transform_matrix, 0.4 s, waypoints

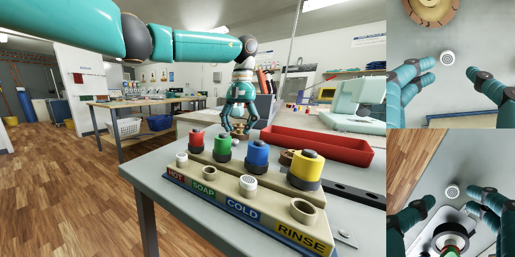R 399 -177 68, 1 0 -100, 66 75 1, 40, tips 0 -29 146, 12 28 147, -12 28 146. L 565 270 66, 0 -1 -100, 3 -100 1, 40, tips 0 29 145, 12 -28 146, -12 -28 146. Base. Camera 172 68 187, 66 70 -28, 73 -68 0
right matrix: -0.752 0.659 0.006 0.399 0.659 0.752 0.003 -0.177 -0.002 0.007 -1.000 0.068; gripper: 0.040; thumb: 0.000 -0.029 0.146; index: 0.012 0.028 0.147; middle: -0.012 0.028 0.146
left matrix: 1.000 0.031 0.000 0.565 0.031 -0.999 -0.012 0.270 0.000 0.013 -1.000 0.066; gripper: 0.040; thumb: 0.000 0.029 0.145; index: 0.012 -0.028 0.146; middle: -0.012 -0.028 0.146
base: 0.000 0.000 0.000

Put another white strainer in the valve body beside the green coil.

right matrix: -0.752 0.659 0.005 0.399 0.659 0.752 0.003 -0.177 -0.002 0.006 -1.000 0.068; middle: -0.012 0.027 0.146
left matrix: 1.000 0.031 0.000 0.567 0.031 -0.999 -0.012 0.273 0.000 0.012 -1.000 0.037
